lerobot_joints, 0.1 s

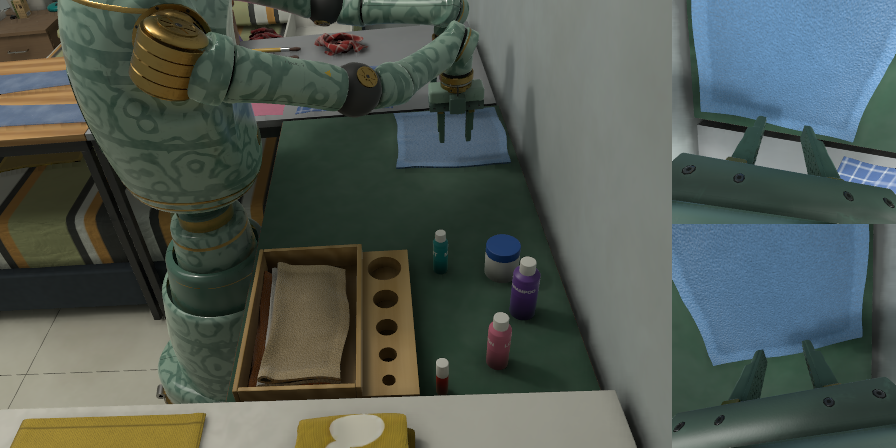R joints 70 -9 -59 41 80 -108 -4, 574 11 825, 0 0 -100, 99 -16 0, 45. L joints 66 18 -54 55 88 -112 -36, 603 207 821, -1 1 -100, -99 17 1, 45. Torso joints 310. Base. Camera 259 -1116 1537, 2 78 -63, 99 -11 -10
{"right_j1.pos": 70.0, "right_j2.pos": -9.1, "right_j3.pos": -59.2, "right_j4.pos": 40.8, "right_j5.pos": 80.4, "right_j6.pos": -108.0, "right_j7.pos": -3.9, "right_grip.pos": 41, "left_j1.pos": 66.2, "left_j2.pos": 18.0, "left_j3.pos": -53.5, "left_j4.pos": 55.2, "left_j5.pos": 87.9, "left_j6.pos": -112.2, "left_j7.pos": -36.0, "left_grip.pos": 41, "t1.pos": 309.7, "forward.pos": 0.0, "left.pos": 0.0, "turn_left.pos": 0.0}

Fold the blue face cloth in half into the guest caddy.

{"right_j1.pos": 68.4, "right_j2.pos": -9.2, "right_j3.pos": -59.9, "right_j4.pos": 39.9, "right_j5.pos": 78.5, "right_j6.pos": -104.9, "right_j7.pos": -5.6, "right_grip.pos": 41, "left_j1.pos": 64.9, "left_j2.pos": 17.5, "left_j3.pos": -53.8, "left_j4.pos": 53.8, "left_j5.pos": 85.3, "left_j6.pos": -108.7, "left_j7.pos": -38.3, "left_grip.pos": 41, "t1.pos": 309.6, "forward.pos": 0.0, "left.pos": -0.1, "turn_left.pos": 0.0}
